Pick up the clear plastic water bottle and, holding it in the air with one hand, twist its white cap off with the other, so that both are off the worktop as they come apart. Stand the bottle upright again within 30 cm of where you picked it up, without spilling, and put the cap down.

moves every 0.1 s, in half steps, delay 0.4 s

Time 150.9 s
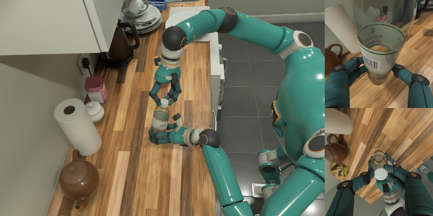C550 R480684411477595480576531557019t500484645i512519646m488521646e538654477 L472719405426543551565531569044t500530644i512470646m488469646e540714307

R502496500525402521500
R502496500523402521500
R502498500523402521500
R502498502523402521500
R504498499523402519500
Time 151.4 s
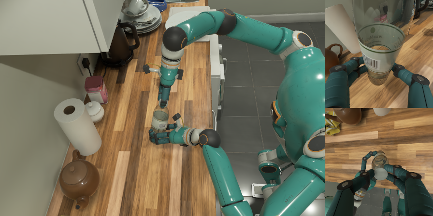C550 R480684411476595481486516598019t500484645i512519646m488521646e538655476 L472719405426543551565531569044t500530644i512470646m488469646e540714307

R502496500525402519500
R502496502525400521500
R502496502523402521500
R503496503523402519500
R502496502525402519500
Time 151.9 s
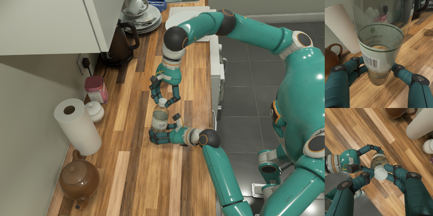C550 R481684411476595480418491556019t500484645i512519646m488521646e537657477 L472719405426544551566531569044t500530644i512470646m488469646e540714307

R500500502523408519500
R500498502515442513500
R501494504
hold
R502498500500500500500
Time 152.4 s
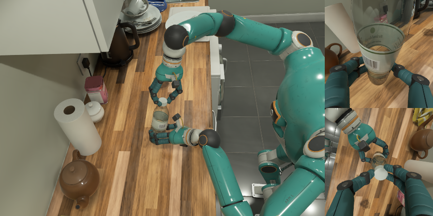C550 R481683411476595480414470459019t500484645i512519646m488521646e536658477 L472719405426544551566531569044t500530644i512470646m488469646e540714307

hold
Rt500533481m500469485
hold
hold
hold
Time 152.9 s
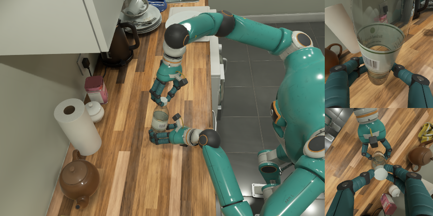C550 R482682411476595480424469443019t500484645i512519646m488521646e537658477 L472719405426543551566531569044t500530644i512470646m488469646e540714307

R500502500
hold
hold
hold
R502494502 L500500500
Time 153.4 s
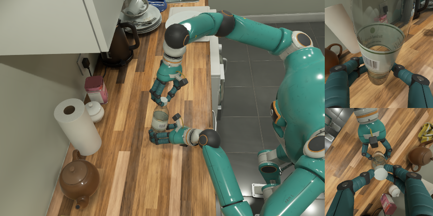C550 R482682411476595480424469443019t500484645i512519646m488521646e537658477 L472719405426543551566531569044t500530644i512470646m488469646e540714307

R505486505 L500504500
R513482522502504498500 L498508498
R519484541503508493500 L497510495502500498500
R526496560506512488500 L492514490506500492500
R530512571507516486500 L489516486510500490500
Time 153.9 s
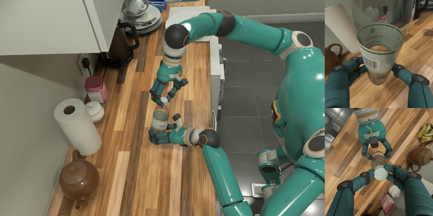C550 R482682412476595480424469443019t500484645i512519646m488521646e537657478 L472719405426543551566531569044t500530644i512470646m488469646e540714307

R528536572509518486500e503512561 L485518481513500485500
R524556562509516486500e503518557 L485518479514500482500
R518574545507514486500 L485518477514500482500
R511588530506514488500 L485520477514500482500
R508598525506514488500 L485520481513500485500
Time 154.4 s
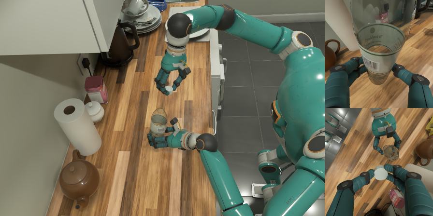C550 R487680424481597486417476449019t500484645i512519646m488521646e538657486 L471723403428545553567525570044t500530644i512470646m488469646e542715306

R508602525506514488500 L488520484510500488500
R508598525506512488500 L494518491505500493500
R507596523506512490500 L497518497
R508598519506510490500 L500514500502500500500
R506600517505508493500e495544515 L500510500
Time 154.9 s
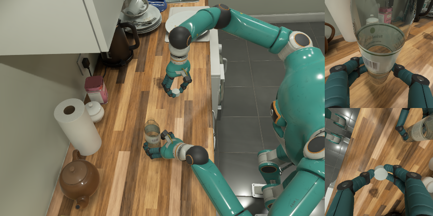C550 R492704436492600495408490462019t500484645i512519646m488521646e537668500 L466729397436549560570503572044t500530644i512470646m488469646e546715302

R505590511503506495500e496538511
R501572506e498532509
R500550500e499524506
R500536498e498518502
R500522498
